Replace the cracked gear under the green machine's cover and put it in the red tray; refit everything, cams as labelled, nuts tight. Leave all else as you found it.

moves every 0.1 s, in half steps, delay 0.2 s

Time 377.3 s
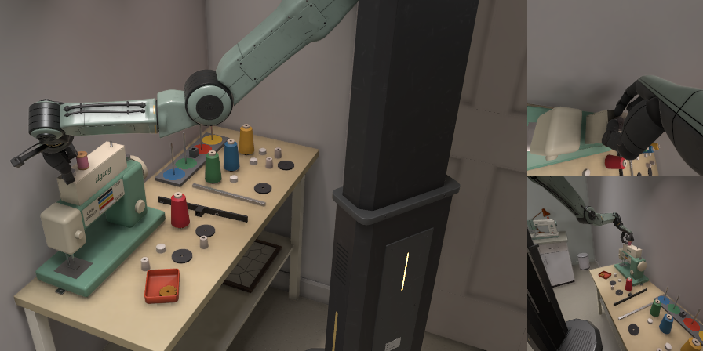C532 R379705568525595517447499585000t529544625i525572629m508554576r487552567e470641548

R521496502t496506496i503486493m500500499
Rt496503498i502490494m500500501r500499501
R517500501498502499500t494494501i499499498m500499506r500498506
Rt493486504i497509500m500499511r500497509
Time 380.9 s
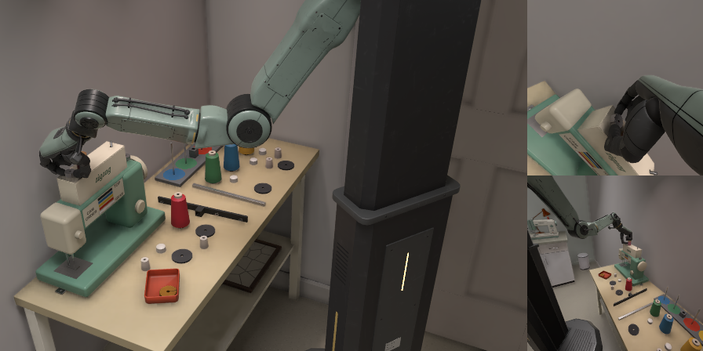C532 R381705569508595530404500528009t521536629i524575630m508553581r487548572e491659554

R504500507502540499500t506524488i504478488r500501498
R506500505501524498500t505526486i504476486r499502499
R502502501499508498500
Rt505526485r500501499
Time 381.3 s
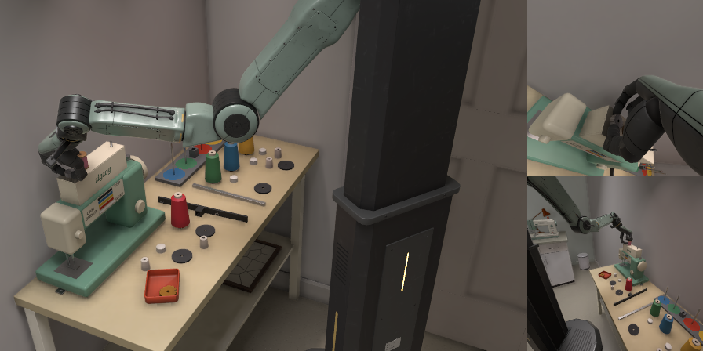C532 R381705569517595526419499558009t522536629i529574630m508553577r487550569e484654551

Rt503525486i504477487
Rt502519491i503482491
Rt500506497i501493497
R509498508499504498500t499499500i501500500r499500501
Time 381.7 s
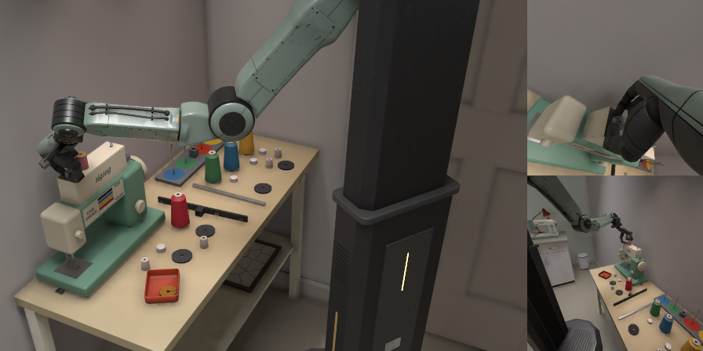C532 R380705568518595526420499560008t523537628i524575630m508554576r486551567e482653550

Ri500501500
R509500508498504499500t500499500
Rt499499500i499501500
R501500502t500496501i500502500
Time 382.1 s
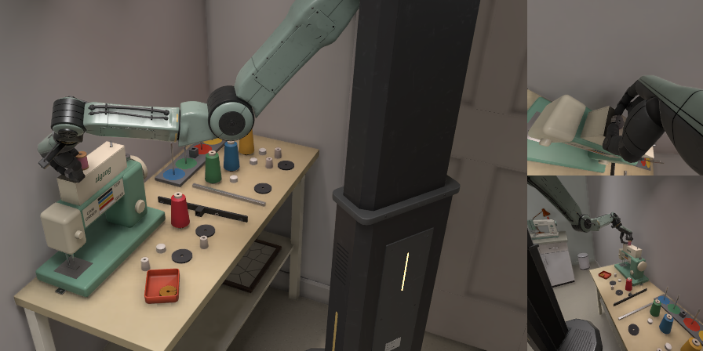C532 R381705568519595525421499562010t524536629i524575630m508554576r486551568e482653550

Rt499494500i499506500m500499504r501499503
Rt498494500i499506500m500500507r501498507
Rt499498500i499506500m500500507r501497508
R502500499500490500500m500500507r500498507
